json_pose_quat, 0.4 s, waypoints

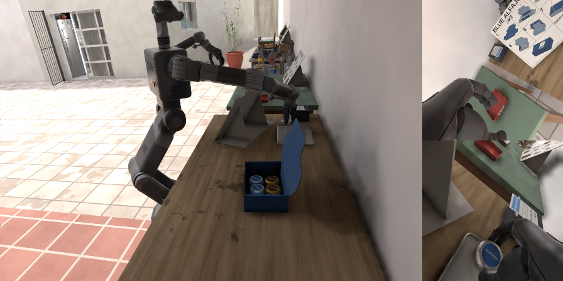R 605 -241 58, 0 0 -100, 60 80 0, 51, tips 15 17 124, 24 84 125, 6 83 125, -10 42 60, -22 40 54. L 428 312 340, 22 14 -97, -57 82 -1, 44, tips 15 -17 124, 23 -76 125, 6 -76 125, -10 -40 67, -21 -39 59. Base. Camera -364 -1472 664, 33 85 -42, 91 -40 -8
{"right": {"position": [0.605, -0.241, 0.058], "rotation": [0.001, 0.316, 0.949, 0.000], "gripper": 0.051, "thumb": [0.015, 0.017, 0.124], "index": [0.024, 0.084, 0.125], "middle": [0.006, 0.083, 0.125], "ring": [-0.010, 0.042, 0.060], "little": [-0.022, 0.040, 0.054]}, "left": {"position": [0.428, 0.312, 0.340], "rotation": [0.126, -0.296, 0.946, 0.036], "gripper": 0.044, "thumb": [0.015, -0.017, 0.124], "index": [0.023, -0.076, 0.125], "middle": [0.006, -0.076, 0.125], "ring": [-0.010, -0.040, 0.067], "little": [-0.021, -0.039, 0.059]}, "base": [0.000, 0.000, 0.000]}

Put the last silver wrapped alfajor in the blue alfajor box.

{"right": {"position": [0.566, -0.301, 0.097], "rotation": [0.000, 0.316, 0.949, 0.000], "gripper": 0.036, "thumb": [0.016, 0.033, 0.122], "index": [0.023, 0.077, 0.125], "middle": [0.006, 0.075, 0.124], "ring": [-0.011, 0.043, 0.058], "little": [-0.022, 0.042, 0.051]}, "left": {"gripper": 0.043, "thumb": [0.015, -0.018, 0.124]}, "base": [0.001, 0.000, 0.000]}
